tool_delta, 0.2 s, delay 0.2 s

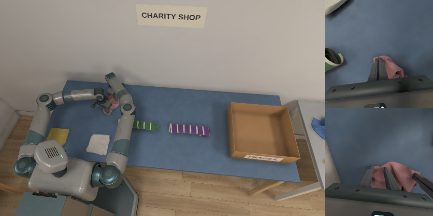R -407 1408 988, -1 100 -1, -37 -1 -93, 37. L -473 1412 851, 0 100 0, -88 0 47, 2. Base. Camera 2245, -1 85 53, 100 2 0

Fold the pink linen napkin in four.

R500500505 L500500503500500500503 B500500500
